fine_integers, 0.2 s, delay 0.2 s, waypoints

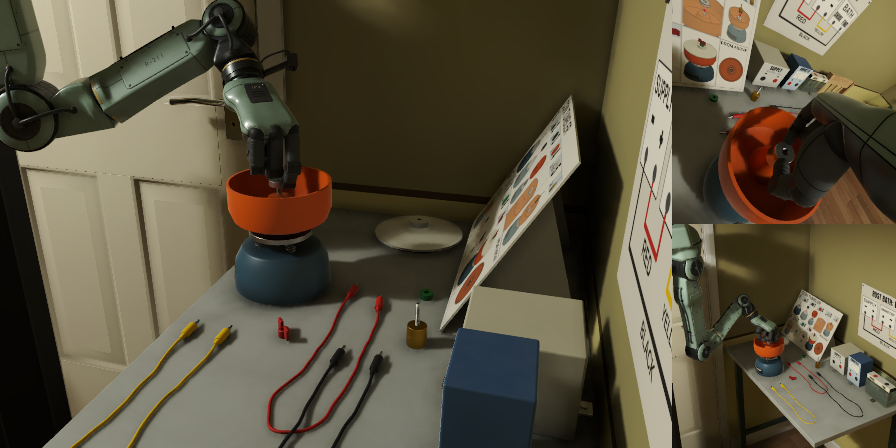R 486 85 168, 3 -4 -100, 73 -68 5, 14, tips 22 33 129, 23 78 131, 8 55 76, -13 52 67. Base. Camera 900 -730 485, -34 86 -38, 93 36 -1
48597,8504,16762,28336,12377,232,1375,2234,3329,12882,2322,7769,13083,773,5458,7579,-1344,5215,6748,0,0,0

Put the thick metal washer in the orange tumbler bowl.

48600,8506,16254,28388,12385,272,0,2253,3925,12623,2442,6945,12754,775,5380,7632,-1343,5223,6750,44,0,11
